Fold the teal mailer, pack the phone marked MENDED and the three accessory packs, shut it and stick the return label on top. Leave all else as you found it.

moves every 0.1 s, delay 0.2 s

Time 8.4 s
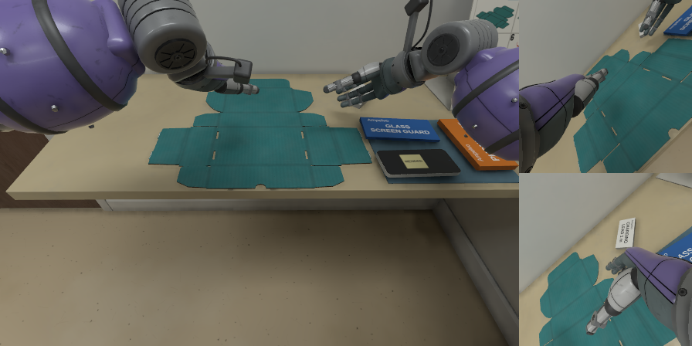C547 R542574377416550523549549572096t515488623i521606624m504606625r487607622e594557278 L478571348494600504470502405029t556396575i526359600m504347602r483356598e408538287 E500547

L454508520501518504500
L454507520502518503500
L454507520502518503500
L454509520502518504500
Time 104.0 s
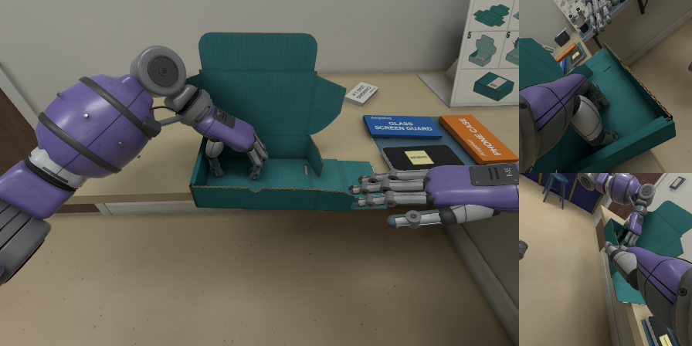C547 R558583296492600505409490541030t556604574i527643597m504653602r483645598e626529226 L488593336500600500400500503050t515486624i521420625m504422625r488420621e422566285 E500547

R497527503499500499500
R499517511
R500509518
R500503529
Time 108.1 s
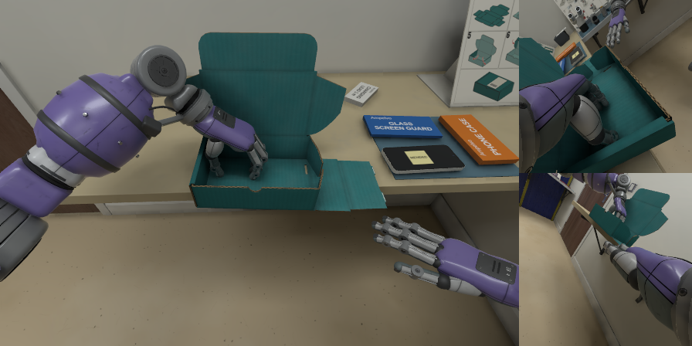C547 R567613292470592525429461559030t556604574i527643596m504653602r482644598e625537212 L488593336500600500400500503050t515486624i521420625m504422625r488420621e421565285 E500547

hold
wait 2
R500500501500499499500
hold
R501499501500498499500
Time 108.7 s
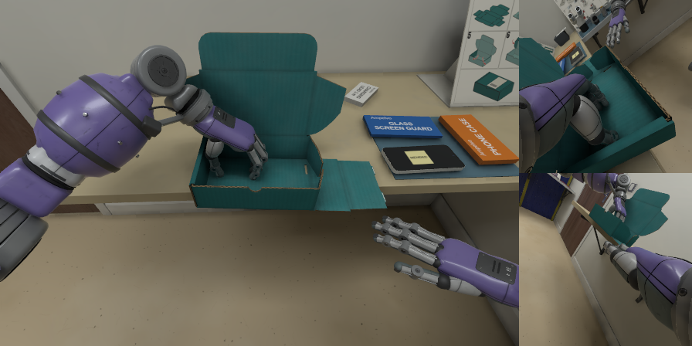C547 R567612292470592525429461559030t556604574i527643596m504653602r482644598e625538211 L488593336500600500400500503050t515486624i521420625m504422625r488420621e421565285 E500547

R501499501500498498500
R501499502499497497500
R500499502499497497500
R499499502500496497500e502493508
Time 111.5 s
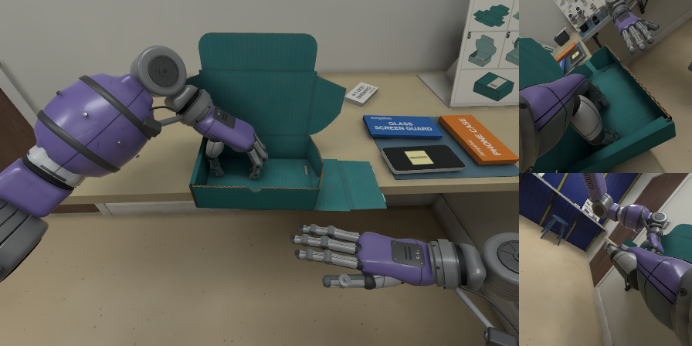C547 R533609291454588515416452524030t556604574i527643596m504653602r482644598e622553230 L488593336500600500400500503050t515486624i521420625m504422625r488420621e421565285 E500547

R509502500499507502500e495512477
R513504500499507501500e496510476
R515504499499508501500e496507476
R518505498499508500500e496504475
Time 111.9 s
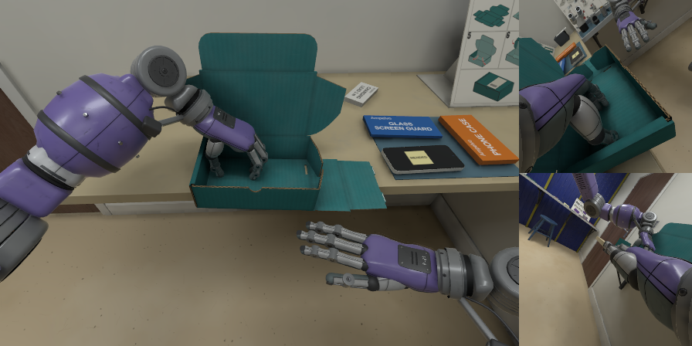C547 R536609291451585519421448532030t556604574i527643596m504653602r482644598e620560219 L488593336500600500400500503050t515486624i521420625m504422625r488420621e421565285 E500547

R520505497499508498500e496501475
R523505497498508497500e497498476
R523505496498508497500e497496478
R524505495498507497500e497495478
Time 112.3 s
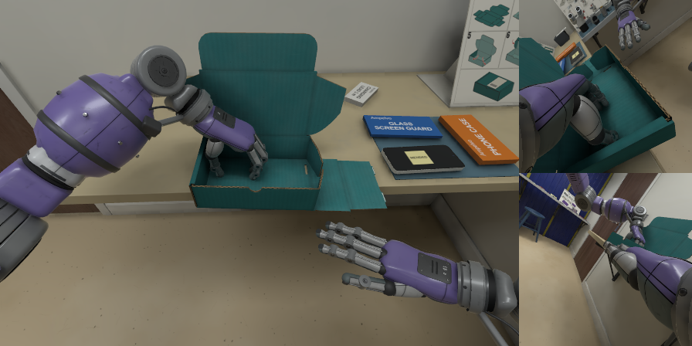C547 R544611290454586523425449542030t556604574i527643596m504653602r482644598e618561208 L488593336500600500400500503050t515486624i521420625m504422625r488420621e421565285 E500547

R523505494498507497500
R522505494498506496500
R521504494498505496500
R520503494498505496500
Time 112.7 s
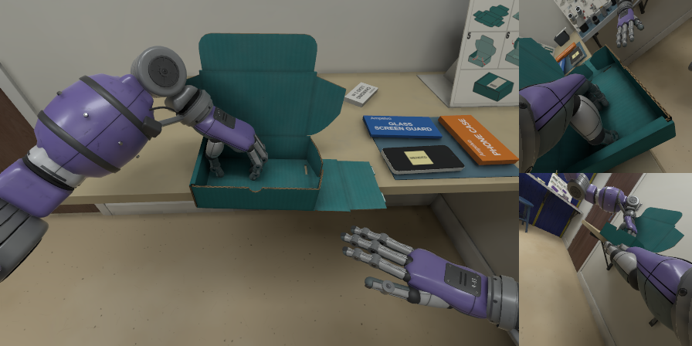C547 R553613288459588525427452550030t556604574i527643596m504653602r482644598e617560201 L488593336500600500400500503050t515486624i521420625m504422625r488420621e421565285 E500547

R517503495498505496500
R515503496498504497500
R512502497499503497500
R510501497499502498500
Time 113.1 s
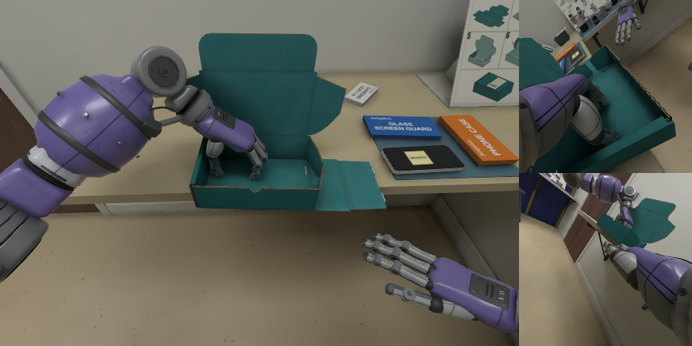C547 R562614284467591525429458557030t556604574i527643596m504653602r482644598e616556194 L488593336500600500400500503050t515486624i521420625m504422625r488420621e421565285 E500547

R507501498499501498500
hold
hold
hold
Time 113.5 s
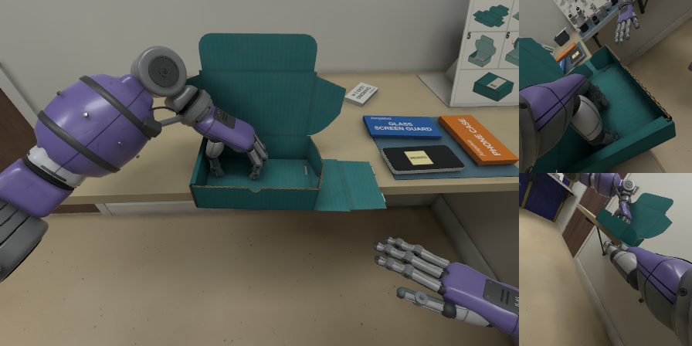C547 R566615283470592525429461559030t556604574i527643596m504653602r482644598e615555192 L488593336500600500400500503050t515486624i521420625m504422625r488420621e421565285 E500547

R492501511
R484502522e514495531
R479502528e517492543
R479502528500501501500e514491546
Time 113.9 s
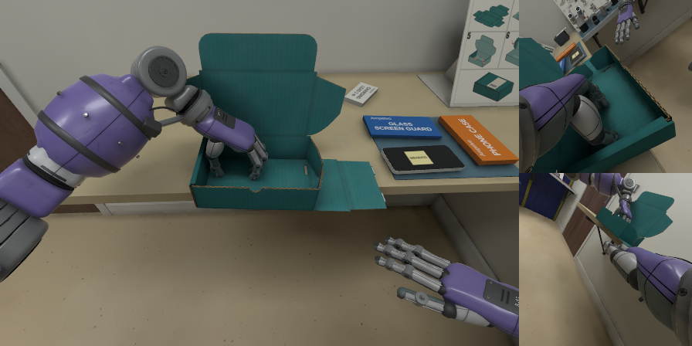C547 R565615284470592525429461559030t556604574i527643596m504653602r482644598e616555194 L488593336500600500400500503050t515486624i521420625m504422625r488420621e421565285 E500547

R482501528
R487501527
R490500526
R492499523
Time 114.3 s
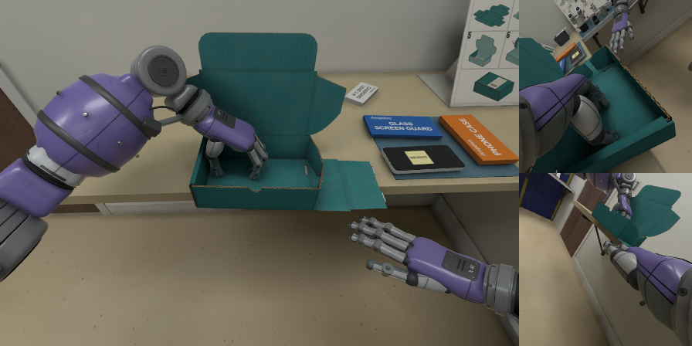C547 R556615297470592525430461560030t556604574i527643596m504653602r482644598e623551216 L488593336500600500400500503050t515486624i521420625m504422625r488420621e421565285 E500547

R495494516500499499500
R498489509499498499500
R500485505499497499500r500501499
R502484504499496499500
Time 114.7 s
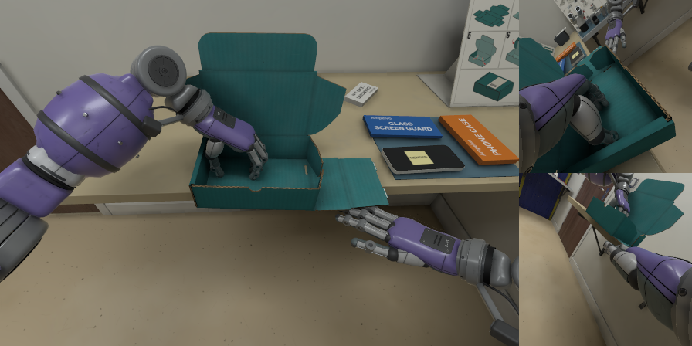C547 R554614304470592525430461559030t556604574i527643596m504653602r482644598e623552222 L488593336500600500400500503050t515486624i521420625m504422625r488420621e421565285 E500547

R503483506499494498500
R503484507498493497500
R503483508498492497500
R502482508498492497500i499502499m500502497
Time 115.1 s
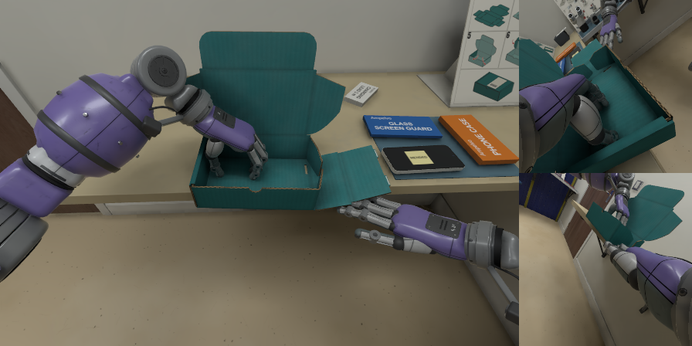C547 R554608305471593521425464556028t556604574i527642597m505652604r482645597e624548224 L488593336500600500400500503050t515486624i521420625m504422625r488420621e421565285 E500547

R499480509498492497500i499503498
R497478511499491498500i499504496m500504495
R495476512499490499500i500502498
R495473513499488499500i500504496m500507492 Lt500499500
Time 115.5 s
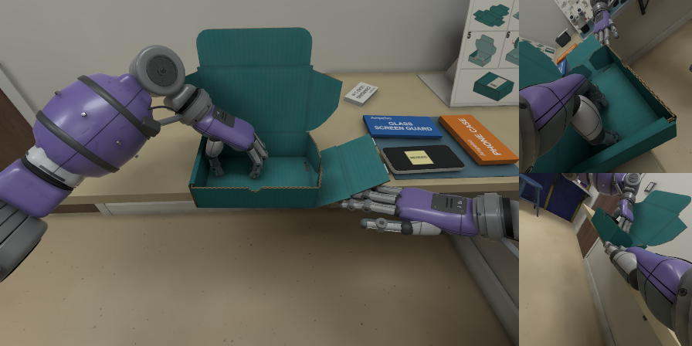C547 R556602308475596515417471548025t556604574i526640601m504648607r482645597e623549228 L488592336502600500400502503049t515486624i521422624m504423624r488420621e421565285 E500547

R495469514499487498500m500508491 Lt500502500i501496502m500496502
R495468515499486497500i501506492m501507492
R490466515499487495500i501501498 Lt500504501m500499501
R484469513498488494500 Lt500505501
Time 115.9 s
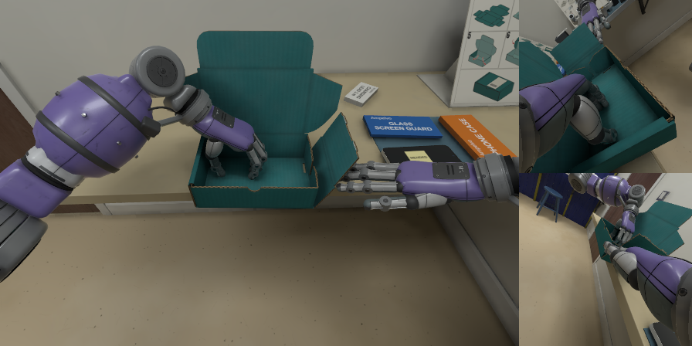C547 R554591312476597509409475534029t556604574i526643598m504652603r482645597e620555236 L488593336501600500400501503046t515483623i521422625m504422625r488420621e421565285 E500547

R477476509498490494500i500499500 Lm500498500
R472486506499492496500i500499500m500501499 Lt500506501i500496500
R471496503499494496500i500499500m501500500 Lm500497500
R473505502499496495500i500503496 Lt500507502m500498501
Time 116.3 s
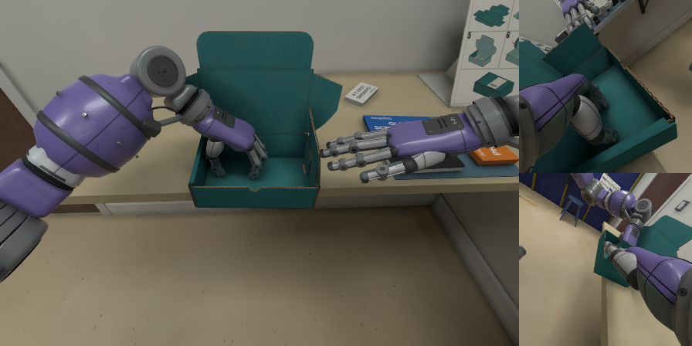C547 R547578317484599503403483517030t556604574i527641600m504657598r482645597e611559256 L488593336501600500400501503046t515483624i521423625m504422625r488420621e421565285 E500547

R478512501499498495500m501498502 Lt501507501i501495501
R484517501500499495500 Lt501508501
R491519501500500496500m501499502
R495519501 Lt501508501
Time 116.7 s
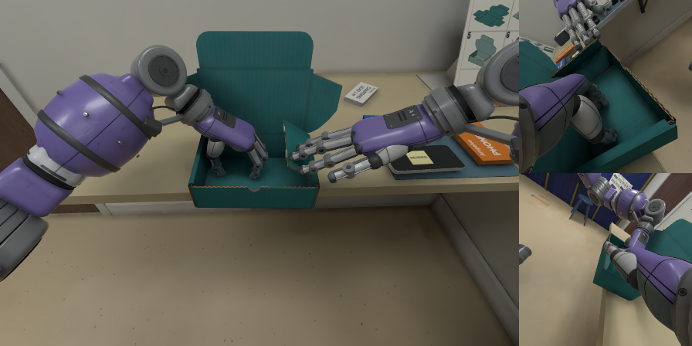C547 R538579317489599501401489513029t556604574i526640601m504656599r482645597e607561262 L488593336500600500400500503048t515483625i521420625m504421625r488420621e421565285 E500547

R499512501i500499500m501498502
R500506501500500499500i500501498 Lt501509500
R500502501i500503497
Rm500498502 Lt501510500
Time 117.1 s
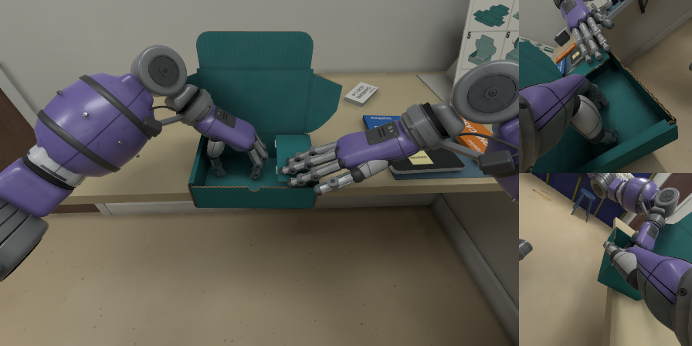C547 R536586317492600501401492513029t556604574i526640601m504655600r482645597e606564262 L488593336500600500400500503049t515484625i521420626m504421625r488420621e421565285 E500547

Ri500503496 Li500498500
Ri501503496 L498512499t501513500i500496500m499495500r500498500
L498507499t501514500i500495500m499494500
Rm500497503 L497502500499499501500r500498500
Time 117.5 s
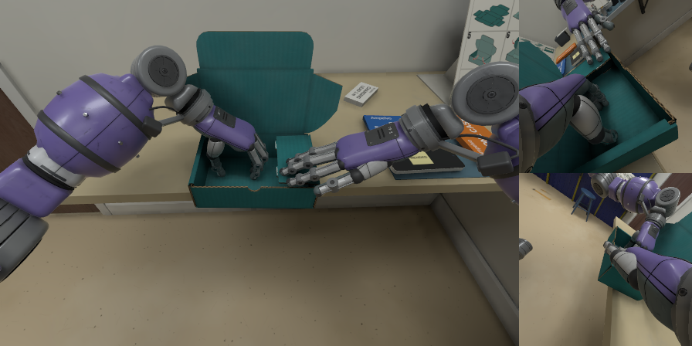C547 R536586317492600501401492513030t556604574i526642599m504655600r482645597e606564262 L488593336500600500400500503049t515484624i521420625m504421625r488420621e421565285 E500547

Ri500502497 L497493501t501513500i500493501m500494501r500497500
Rm500497504 L498483501t500499500i500494500m500495501
Rm500497504 L498470502t499493500i500499500m501499500
Ri500503496 L497464503i500503499m501503499
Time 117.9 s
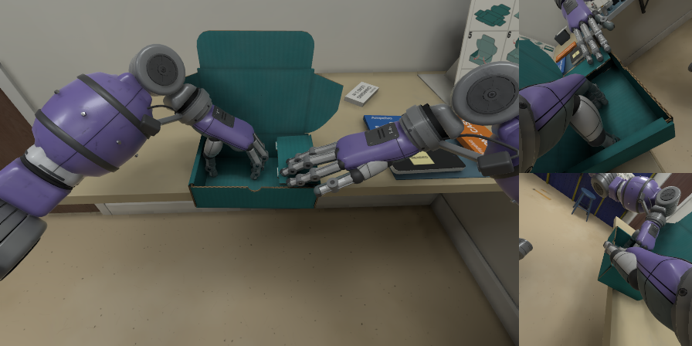C547 R536586317492600501401492513030t556604574i527643598m505654601r482645597e606564261 L488592336500600499400500502068t516498624i521415626m503415625r488417621e421565285 E500547

L500458503t499495500
L504459501t500498500i500501500m500502500r500501500
Rm500498502 L514467501501500500500t500497500i500501500
Ri500502498 L525478501503500500500t501491500i500505500m500502500r500503500
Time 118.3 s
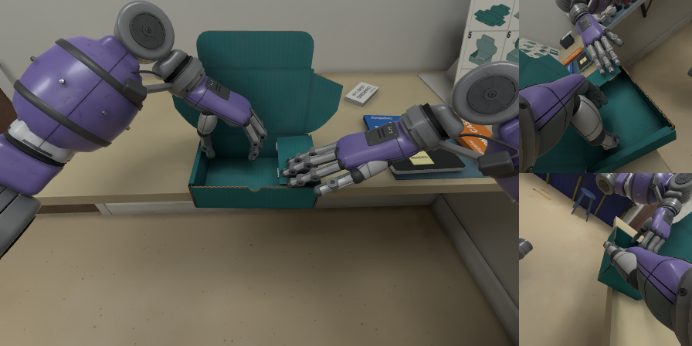C547 R536586317492600501401492513029t556604574i527642599m505653602r482645597e606564261 L487578337500600500400500502061t515492624i521416625m504415625r488416621e421558288 E500547

L538487502504500500500t500496500i500504500m500504500
Ri500502497m499499502 L547492502504500500500t500493500i500505500r500504500
Ri500502497 L552496502504500500500t500499500i500502500m500502500r500502500
Ri500500499 L553500502504500500500t500497500i500502500m500501500r500502500
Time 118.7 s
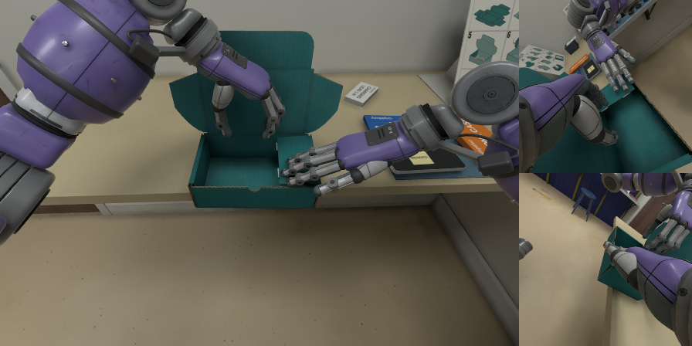C547 R536586317492600501401492513030t556604574i527644597m505653602r482645597e606564261 L496568337500600503400500502052t515485624i521419625m504418625r488418621e428553293 E500547

Ri500499501m499499501 L547506501t500501500m500502500
Rm499499502 L536512500502500499500
L523516500t500502500e512504500
L513519500
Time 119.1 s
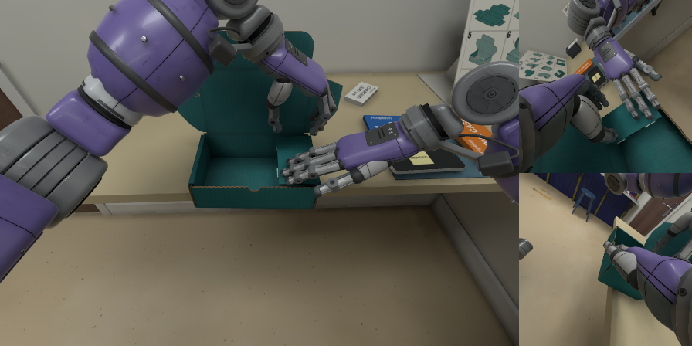C547 R536586317492600501401492513030t556604574i527644596m504654602r482645597e606564261 L519568338499600507400499502047t515483624i521422625m504421625r488421621e445551297 E500547

L505521500
L502521500
L500513500
Rm500500499
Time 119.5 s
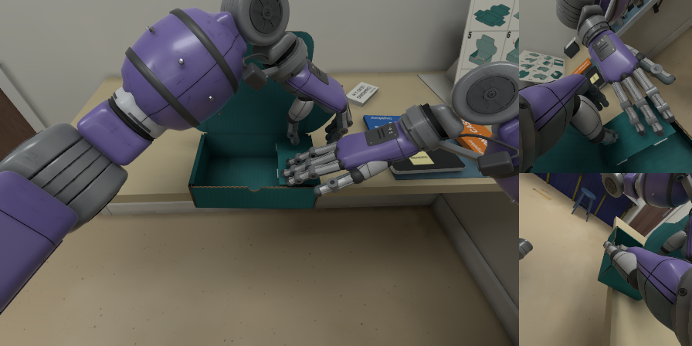C547 R536586317492600501401492513029t556604574i526644597m504652604r482645597e606564261 L524576338500600508400500502048t515485624i521422625m504421625r488421621e446555296 E500547

Rm500500499
Rm500500498
Rm500501497
Rm500502496
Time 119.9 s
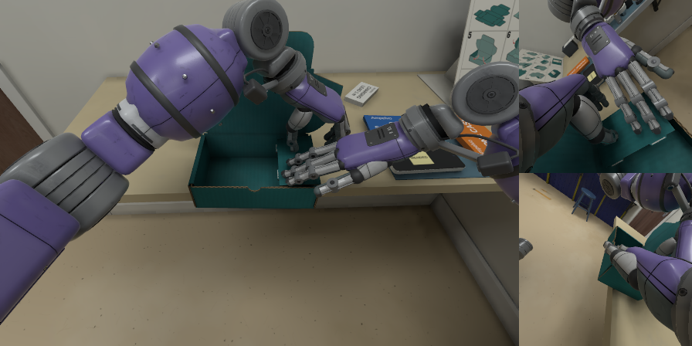C547 R536586317492600501401492513029t556604574i526644597m504651605r482645597e606564261 L524578338500600508400500502048t515485624i521422625m504421625r488421621e446555295 E500547

R502499500m500503495
R509491500500499501500m500504493
R518484500500498501500m500504492
R527481500m500504495
R533482500499500499500e514483491
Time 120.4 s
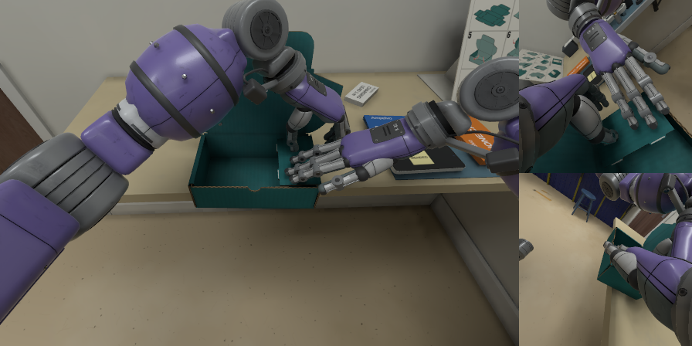C547 R538584317491600501401491512029t556604574i527644597m504652604r482645597e606563261 L524578338500600508400500502048t515485624i521422625m504421625r488421621e446555295 E500547

R539484500499501496500m500499502
R543487500499502494500
R546489500499502492500m500498502
R545490500499502492500
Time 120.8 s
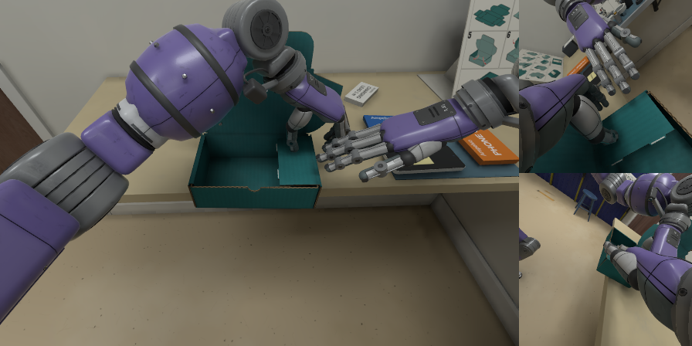C547 R555576317496600501401496513030t556604574i527644597m504654601r482645597e613555256 L524578338500600508400500502048t515485624i521422625m504421625r488421621e446555295 E500547

R539491500499502493500
R532493499499502494500
R519496499499501496500
R507498500
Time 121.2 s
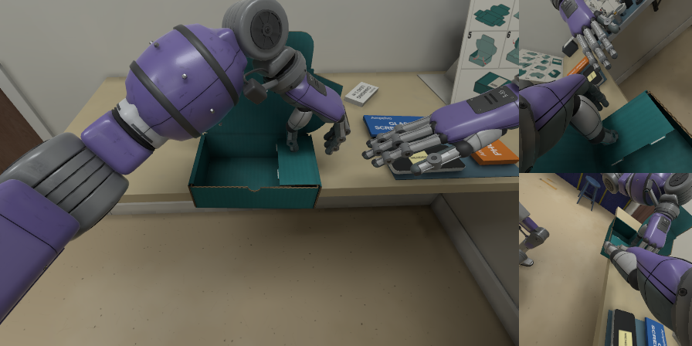C547 R572573317505600499401505515030t556604574i527644597m504653602r482645597e617550253 L524578338500600508400500502049t515485624i521422625m504421625r488421621e446555295 E500547

hold
hold
hold
hold
R499500500
